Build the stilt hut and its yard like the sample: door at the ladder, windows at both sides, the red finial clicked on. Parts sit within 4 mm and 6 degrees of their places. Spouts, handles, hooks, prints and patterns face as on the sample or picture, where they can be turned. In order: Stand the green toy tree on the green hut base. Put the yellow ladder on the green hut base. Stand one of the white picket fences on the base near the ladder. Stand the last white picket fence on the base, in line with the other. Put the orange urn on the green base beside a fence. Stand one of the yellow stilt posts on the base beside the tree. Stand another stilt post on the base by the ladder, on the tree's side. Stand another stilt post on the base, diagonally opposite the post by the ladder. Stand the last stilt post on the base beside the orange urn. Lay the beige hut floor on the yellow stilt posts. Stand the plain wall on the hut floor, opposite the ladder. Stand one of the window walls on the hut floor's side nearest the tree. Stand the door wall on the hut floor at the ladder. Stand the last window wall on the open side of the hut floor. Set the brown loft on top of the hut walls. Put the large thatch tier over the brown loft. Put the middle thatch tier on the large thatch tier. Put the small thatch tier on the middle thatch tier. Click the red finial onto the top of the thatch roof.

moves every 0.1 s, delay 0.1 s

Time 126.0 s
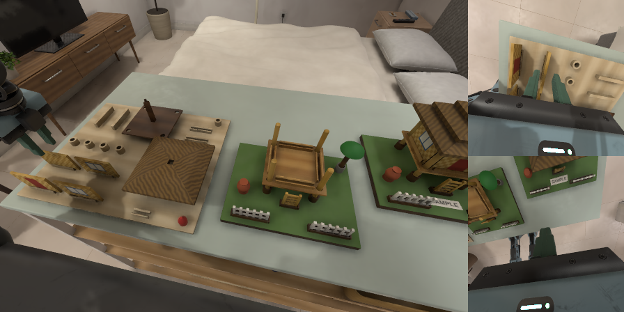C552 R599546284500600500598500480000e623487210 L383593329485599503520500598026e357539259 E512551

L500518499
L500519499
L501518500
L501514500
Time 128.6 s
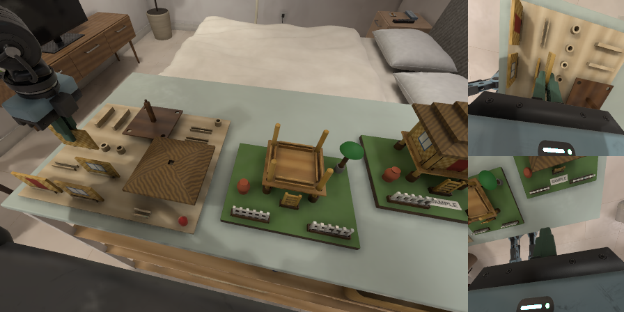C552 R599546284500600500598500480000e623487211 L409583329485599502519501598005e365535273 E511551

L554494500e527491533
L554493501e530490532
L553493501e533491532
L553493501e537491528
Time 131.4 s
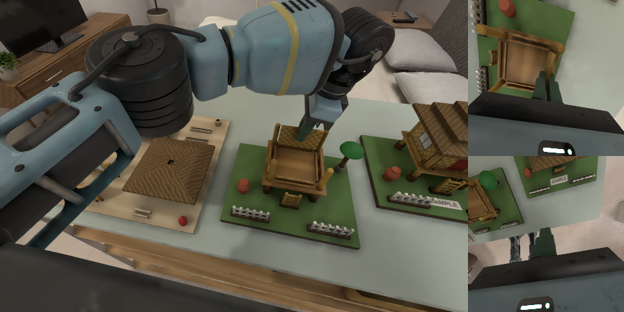C552 R599546284500600500598500480000e623487211 L537585332485599502519501598005e474531301 E511551

hold
hold
L500500501
L501500503500501500500
L502501505
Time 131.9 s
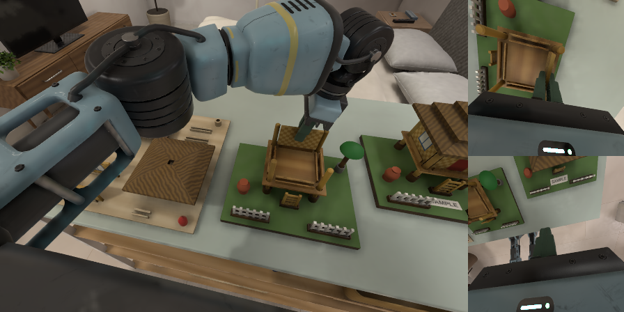C552 R599546284500600500598500480000e623487211 L537585332485599502520501598005e474531301 E511551

L502501505
L501502504
L500503503
L500504502
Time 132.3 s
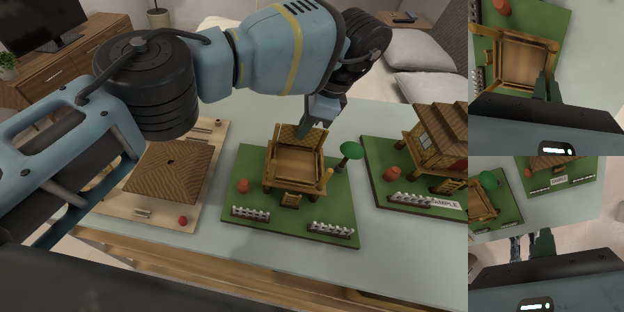C552 R599546284500600500598500480000e623487211 L538586334485599502520501598005e476532300 E511551

L501505500
L500505500
L500505500
L500505500
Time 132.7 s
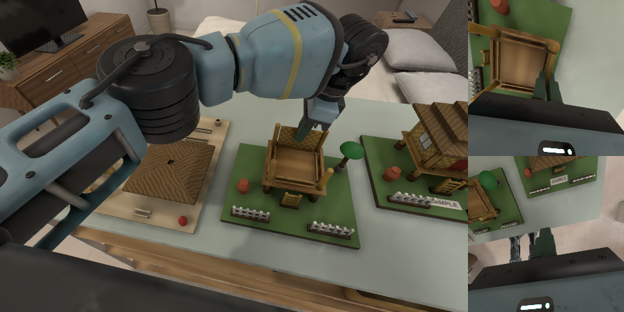C552 R599546284500600500598500480000e623487211 L538588334485599502520501598005e477533300 E511551

L500505500
L500504500
L500500500
hold
hold
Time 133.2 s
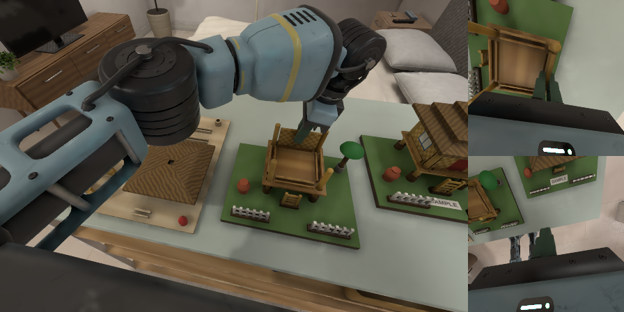C552 R599546284500600500598500480000e623487211 L538589334485599502520501598005e477534300 E512551

hold
hold
hold
L500500500500500500517
hold
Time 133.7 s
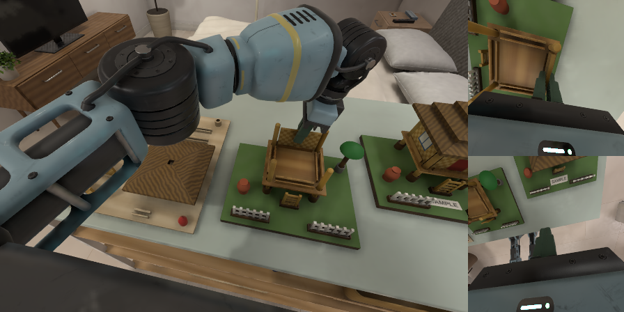C552 R599546284500600500598500480000e623487211 L538589334485599502520501598012e477534300 E511551

hold
L500500501
hold
L500500500
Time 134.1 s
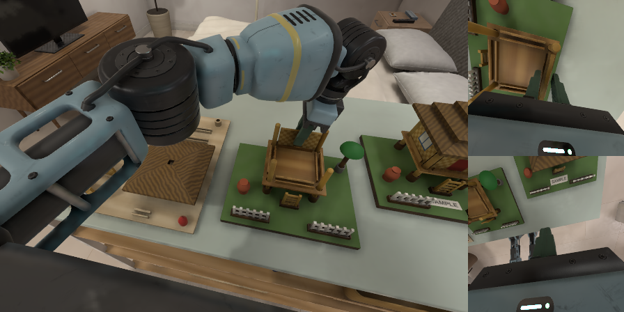C552 R599546284500600500598500480000e623487211 L538589334485599502520501598022e477534300 E512551

hold
hold
L500492500
L500483500
L499475500
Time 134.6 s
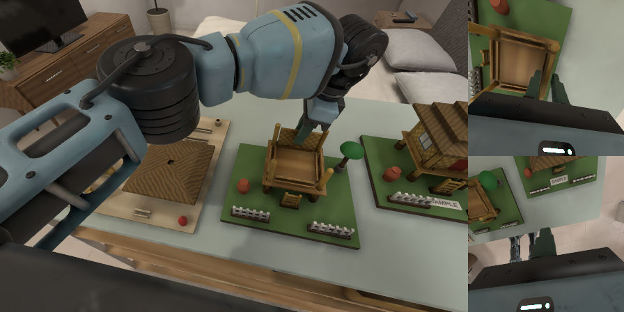C552 R599546284500600500598500480000e623487211 L538587334485599502520501598022e477533300 E511551

L497471500500500500504
L489473499
L479479498
L465489498
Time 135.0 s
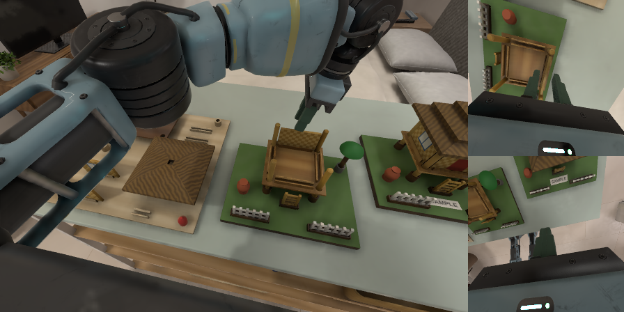C552 R599546284500600500598500480000e623487211 L533574334485599503520500598026e471526302 E511551

L453499497
L447504496
L447506495
L448509495
